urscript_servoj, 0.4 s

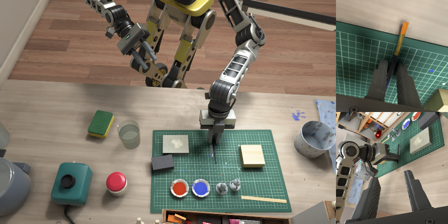R joints 72 3 -85 85 -116 23 -126, 445 251 185, 21 92 -34, 63 -40 -67, 36. L joints 25 56 -11 73 48 -83 32, 462 561 17, 20 17 -96, -64 76 0, 15. Torso joints 331. Camera 892 708 832, -42 -35 -83, -64 77 0
servoj([1.2491, 0.0576, -1.4794, 1.4784, -2.0318, 0.3928, -2.2041]) # right
rq_move(171) # right
servoj([0.4331, 0.9802, -0.1926, 1.2672, 0.8293, -1.4503, 0.5531]) # left
rq_move(220) # left
set_torso([0.331])

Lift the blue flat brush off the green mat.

servoj([1.2494, 0.0569, -1.4796, 1.4775, -2.0310, 0.3930, -2.2044]) # right
servoj([0.4307, 0.9800, -0.1916, 1.2679, 0.8295, -1.4485, 0.5536]) # left
rq_move(230) # left
